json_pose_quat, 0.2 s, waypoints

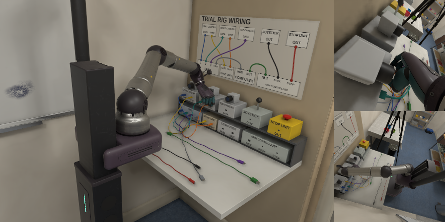R 681 151 155, 14 5 -99, -8 -100 -6, 0, tips 16 37 105, 18 57 108, 6 45 62, -10 43 55, -23 42 51. Base. Camera -447 -806 683, 60 71 -36, 77 -64 4
{"arm": {"position": [0.681, 0.151, 0.155], "rotation": [0.028, -0.996, 0.041, -0.069], "gripper": 0.000, "thumb": [0.016, 0.037, 0.105], "index": [0.018, 0.057, 0.108], "middle": [0.006, 0.045, 0.062], "ring": [-0.010, 0.043, 0.055], "little": [-0.023, 0.042, 0.051]}, "base": [0.000, 0.000, 0.000]}

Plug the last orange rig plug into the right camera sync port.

{"arm": {"position": [0.683, 0.151, 0.156], "rotation": [0.121, -0.989, 0.047, -0.067], "gripper": 0.001, "thumb": [0.022, 0.059, 0.090], "index": [0.023, 0.037, 0.093], "little": [-0.022, 0.042, 0.051]}}
